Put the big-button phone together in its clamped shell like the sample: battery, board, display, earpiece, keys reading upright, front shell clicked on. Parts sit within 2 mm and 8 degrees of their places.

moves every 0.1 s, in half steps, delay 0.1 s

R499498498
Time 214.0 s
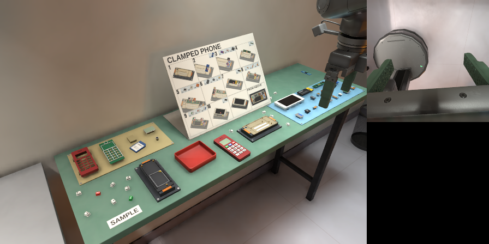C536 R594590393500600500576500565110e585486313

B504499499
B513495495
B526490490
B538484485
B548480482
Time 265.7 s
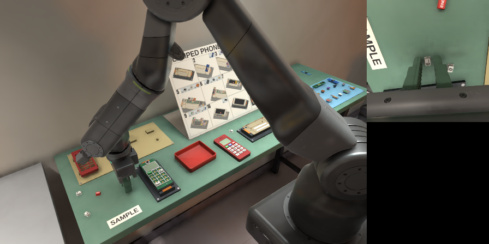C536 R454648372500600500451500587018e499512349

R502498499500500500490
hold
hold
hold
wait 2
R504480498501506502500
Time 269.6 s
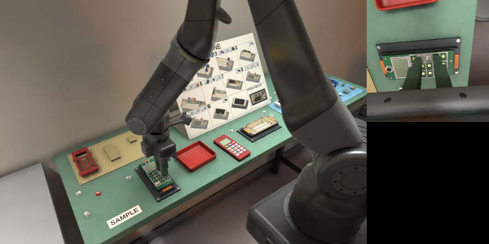C536 R479639379500600500555500417018e515500353

R408492506500528500500
R394504508500534500500
R400514508500534500500
R436524505500522500500
R472532502501512502500
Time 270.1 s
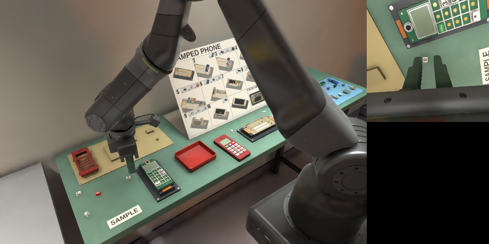C536 R455639381501600500532500405018e506507353

R494522501
hold
hold
hold
R502506499
R502516499
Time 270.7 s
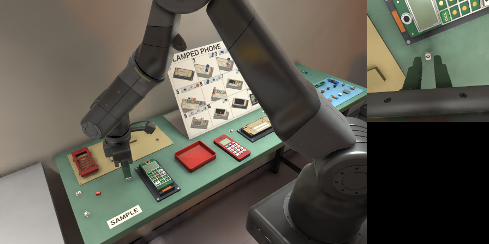C536 R453643382500600500529500404018e502511354

R504520500
R504520500
R503514501
R502506499
R502500499
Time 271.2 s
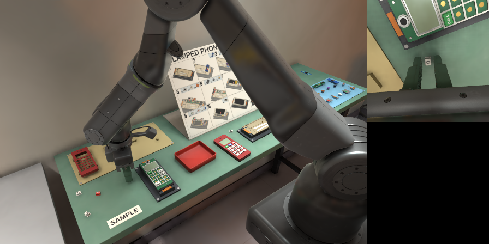C536 R453648382500600500529500404018e499514354

hold
R502500499500500500490
hold
hold
hold
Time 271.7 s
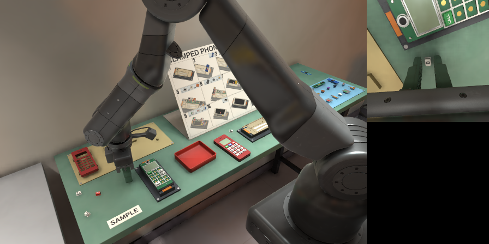C536 R453649382500600500529500404018e499514354

hold
hold
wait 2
R504478500500494500500
R506460499500482500500
R512456497500450500500
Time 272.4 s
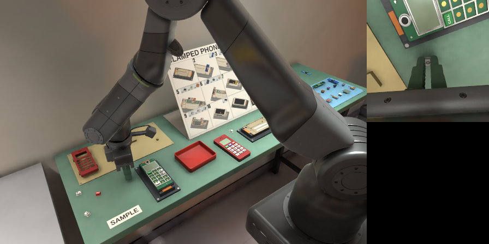C536 R453646382500600500532500405008e500513354

R519464494500418500500
R523472492500400500500
R525480491500396500500
R525488491500396500500
R527490492500396500500
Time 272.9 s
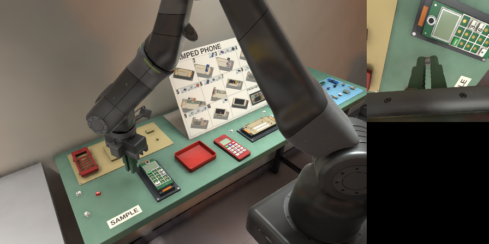C536 R458638380500600500590500457008e507506352

R527492492499396498500
R527494492499396498500
R528496490500396500500
R528496490500396500500
R529498491500396500500
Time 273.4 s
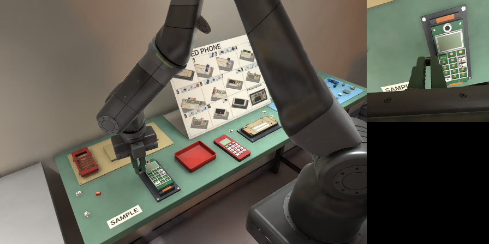C536 R465637377500600500587500550008e511503351

R527498492500396500500
R529498491500396500500
R528500490500396500500
R528500490500396500500
R531500491500396500500
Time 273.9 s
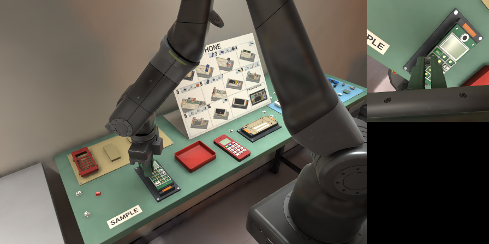C536 R472637375500600500508500600008e514500350

R536502488500404500500
R543508487500420500500
R533514490500452500500
R517516494
R506512499
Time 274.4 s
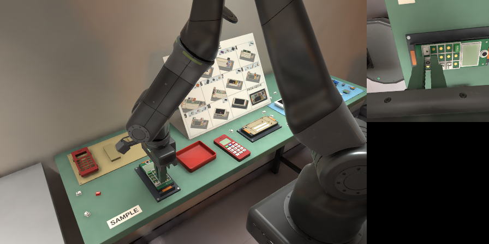C536 R480639372500600500444500583008e516498349

hold
hold
hold
R502498499500500500506
hold
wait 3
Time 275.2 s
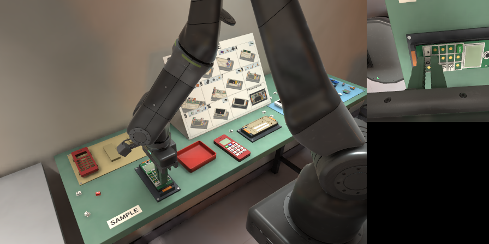C536 R480640372500600500444500583012e515499349

hold
hold
hold
R494488496500500500508
R481476491500498500500
R451480478500490500500
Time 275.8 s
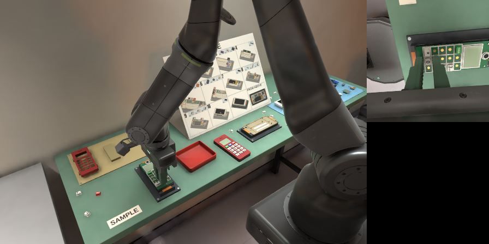C536 R479639371500600500444500583014e516499348

R420490464500480500500
R397496452500468500500
R386498446501458502500
R381500446501454502500
R384500447498456501500
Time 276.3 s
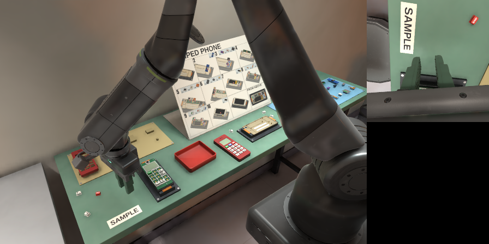C536 R454637360500600501424500565022e508504342

R395506453498462501500
R412514461500472500500
R445524474501484502500
R475530489499492503500
R497522497
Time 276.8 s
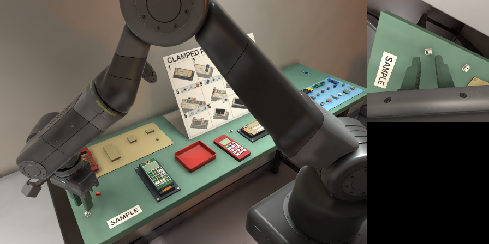C536 R431641351500600501410500543022e495516336

hold
hold
hold
R502506499
R503516501
R504520500
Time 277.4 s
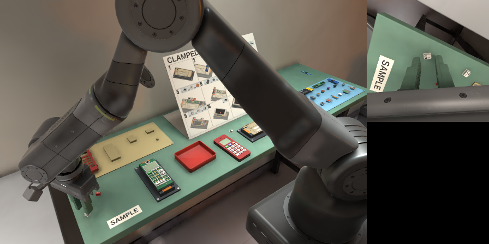C536 R431644351500600500409500543022e493518336

R504518500
R502514499
R502508499
hold
hold
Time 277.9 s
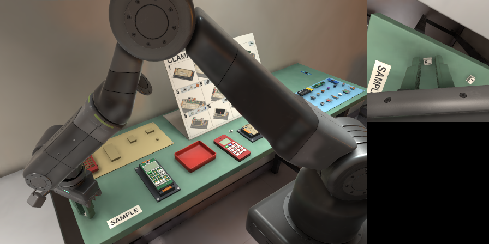C536 R431648351500600500410500543022e491520336

R503498501500500500488
hold
hold
R502498499
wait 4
R503480501
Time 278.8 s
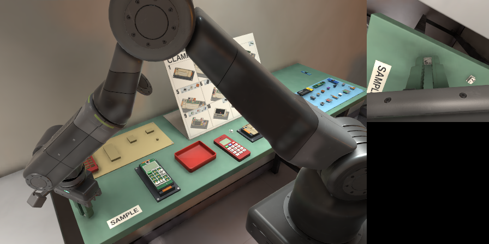C536 R431648351500600500410500543011e491520336

R505462502500504500500
R517452508500518500500
R532454517500534500500
R547464527500560500500
R559478535500584500500
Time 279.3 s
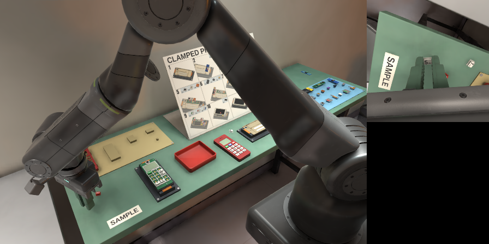C536 R434640352500600500416500554011e497514337

R563490537500596500500
R563496537500600500500
R566498538500600500500
R566498538500600500500
R565498537500600500500
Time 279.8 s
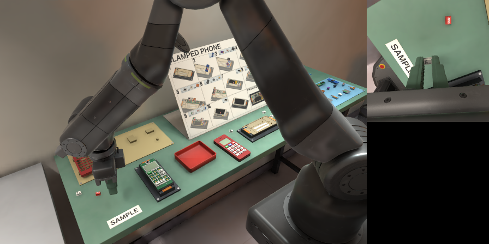C536 R450637362500600500486500599011e505506342

R565498537500600500500
R566498538500600500500
R568500539499594498500
R568504539499572498500
R562510536500546500500
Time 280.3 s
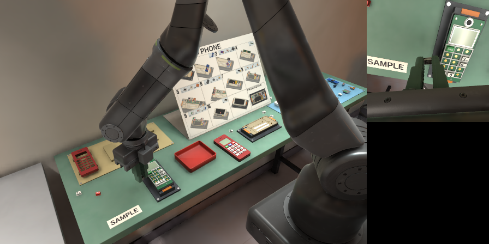C536 R468637372500600500570500572011e513501348

R541514523500522500500
R519516509
R505512502
hold
hold
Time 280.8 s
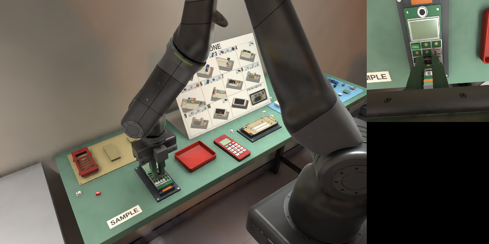C536 R477641377500600500583500555011e514501352

hold
R502498499500500500506
hold
hold
hold
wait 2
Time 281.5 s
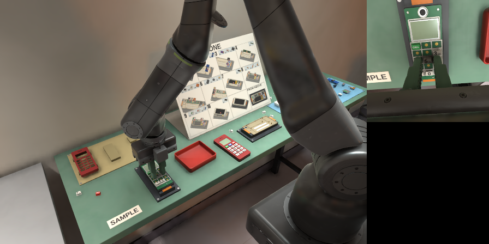C536 R477640377500600500583500555017e514501352

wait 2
R496488500
R483478497501496502500
R455480492501482502500
R425488485500464500500
R404496482500436500500
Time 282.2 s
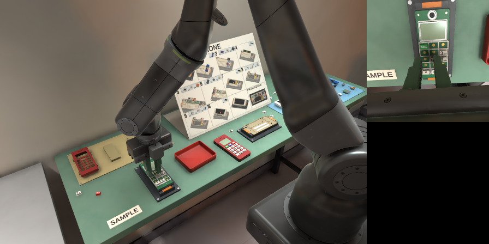C536 R472637376499600500580500560017e514500350

R392498480500414500500
R391498481500404500500
R391498481500400500500
R391498481501400502500
R392500480501404502500
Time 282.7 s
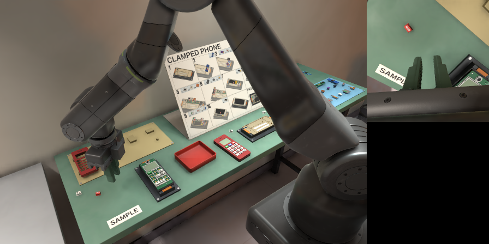C536 R443637372501600500517500599017e501510347

R404508482500420500500
R421516485498442501500
R452524491499466503500
R480528496501486502500
R497518499501496502500
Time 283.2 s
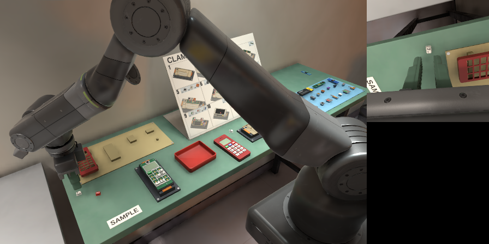C536 R420641368501600500455500589017e489524345

R500506500
hold
hold
R504508500
R503516501
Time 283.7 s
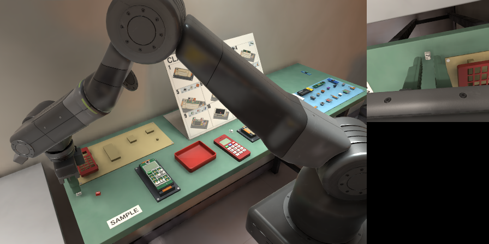C536 R419643368500600500453500588017e487525345

R502520499
R500518500
R502514499
hold
R504500498
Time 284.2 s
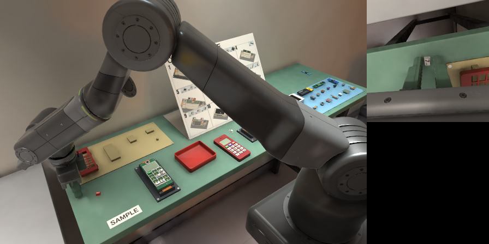C536 R419648368500600500453500588017e486528346

R502498499500502500491
hold
R503498501500500500500
hold
R502498499500500500497
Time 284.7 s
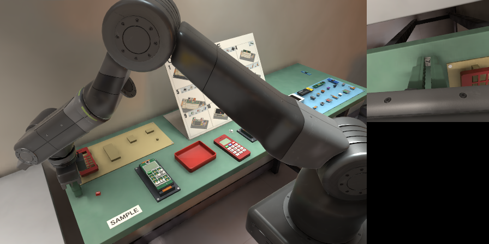C536 R419648368500600500454500589008e485529346

R502498499
hold
hold
R504480500
R506460499
R522450501
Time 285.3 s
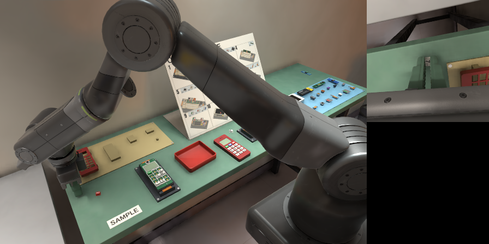C536 R419647368500600500454500589007e486528346

R546452504500498500500
R576464508500494500500
R601478509500494500500
R620490509500492500500
R630496512500492500500
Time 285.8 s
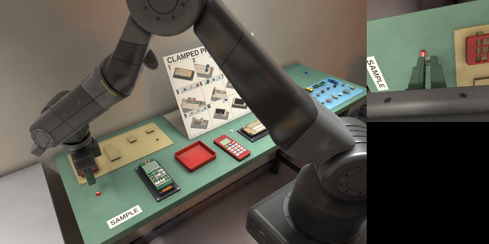C536 R434637369500600500451500587007e497514346

R635498512500492500500
R632500511500492500500
R614504510
R592508509499496498500
R554514504
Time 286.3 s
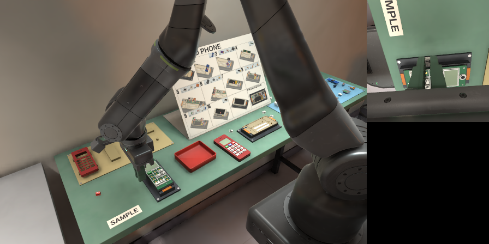C536 R468637371499600500445499584007e513501348

R525518502
R507512501
hold
hold
R502500499502500499507
